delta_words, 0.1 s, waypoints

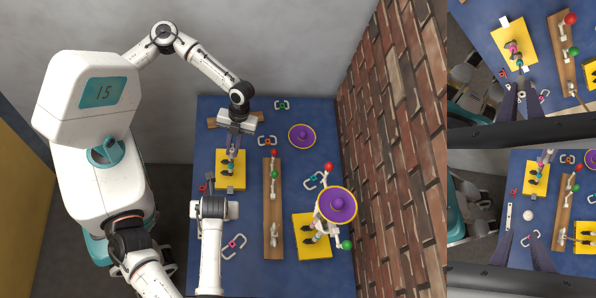R -12 1176 365, 1 97 26, 100 0 -2, 34. L 44 1253 607, -9 95 -30, 96 0 -28, 16. Base. Camera 1474, 1 90 44, 100 -1 0

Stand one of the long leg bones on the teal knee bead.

R right 0 tipaway 1 L down 7 cw 1 close 15 B500500500
